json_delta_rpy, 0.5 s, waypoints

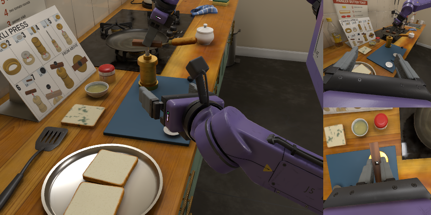R 635 -195 189, 42 1 -91, 2 -100 0, 21. L 472 300 287, 55 -82 -17, -83 -54 -13, 94. Base. Camera 371 846 616, 17 -82 -55, -98 -20 -1

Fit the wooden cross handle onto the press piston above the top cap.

{"right": {"position": {"x": -0.2, "y": 0.0, "z": -14.0}, "grip": 0.00}, "left": {"position": {"x": -0.1, "y": 0.2, "z": 0.0}}, "base": {"forward": -0.1, "left": 0.0, "turn_left": 0.0}}
